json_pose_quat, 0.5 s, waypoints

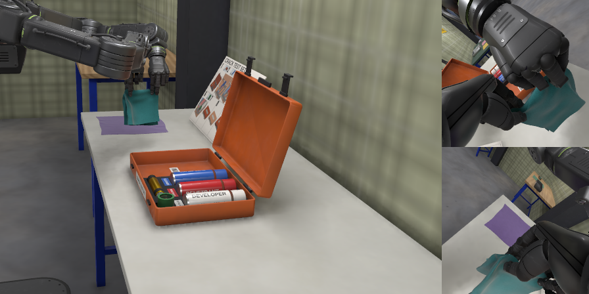R 439 33 201, 0 2 -100, 7 100 2, 0, tips 13 23 104, 20 36 103, 5 36 104, -8 36 47, -18 35 42. L 521 27 201, 0 -2 -100, 7 100 -2, 0, tips 13 -28 105, 21 -39 105, 5 -39 105, -8 -36 47, -18 -35 42. Base. Camera 171 -1683 607, 31 89 -32, 95 -31 5
{"right": {"position": [0.439, 0.033, 0.201], "rotation": [0.001, 0.033, 0.999, 0.011], "gripper": 0.000, "thumb": [0.013, 0.023, 0.104], "index": [0.020, 0.036, 0.103], "middle": [0.005, 0.036, 0.104], "ring": [-0.008, 0.036, 0.047], "little": [-0.018, 0.035, 0.042]}, "left": {"position": [0.521, 0.027, 0.201], "rotation": [0.001, -0.036, -0.999, 0.010], "gripper": 0.000, "thumb": [0.013, -0.028, 0.105], "index": [0.021, -0.039, 0.105], "middle": [0.005, -0.039, 0.105], "ring": [-0.008, -0.036, 0.047], "little": [-0.018, -0.035, 0.042]}, "base": [0.000, 0.000, 0.000]}

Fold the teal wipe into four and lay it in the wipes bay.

{"right": {"thumb": [0.015, 0.046, 0.096], "index": [0.016, 0.028, 0.099], "middle": [0.003, 0.027, 0.099], "ring": [-0.009, 0.035, 0.047], "little": [-0.018, 0.035, 0.043]}, "left": {"thumb": [0.015, -0.054, 0.094], "index": [0.015, -0.027, 0.099], "middle": [0.004, -0.029, 0.098]}}
